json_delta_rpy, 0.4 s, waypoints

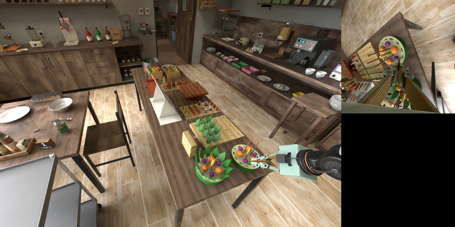R 639 131 118, 28 47 -84, -84 -30 -45, 4. Base. Camera 49 260 788, 62 45 -64, 59 -80 0

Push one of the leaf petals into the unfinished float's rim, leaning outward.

{"arm": {"position": {"x": 0.2, "y": 0.4, "z": -8.5}, "rotation": {"roll": -0.2, "pitch": 0.0, "yaw": -0.1}, "grip": 0.03}, "base": {"forward": -0.1, "left": 0.1, "turn_left": 0.0}}
